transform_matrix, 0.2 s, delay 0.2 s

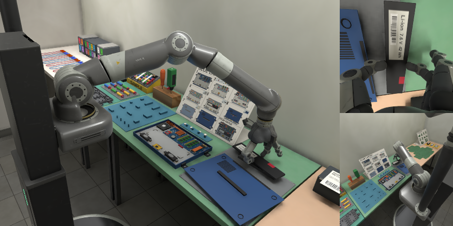R 674 -381 34, 6 -1 -100, 99 -13 6, 46, tips 0 -36 159, 30 95 176, 0 33 162, -30 107 171. Base. Camera -224 -868 737, 56 68 -47, 79 -61 5
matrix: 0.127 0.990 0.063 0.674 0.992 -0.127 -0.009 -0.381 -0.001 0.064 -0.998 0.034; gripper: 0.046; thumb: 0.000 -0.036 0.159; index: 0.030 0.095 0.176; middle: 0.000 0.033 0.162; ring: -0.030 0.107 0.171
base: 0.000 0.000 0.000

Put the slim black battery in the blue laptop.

matrix: 0.127 0.990 0.063 0.673 0.992 -0.127 -0.008 -0.381 0.000 0.063 -0.998 0.038; gripper: 0.031; thumb: 0.000 -0.031 0.157; index: 0.030 0.098 0.175; middle: 0.000 0.025 0.159; ring: -0.030 0.107 0.170
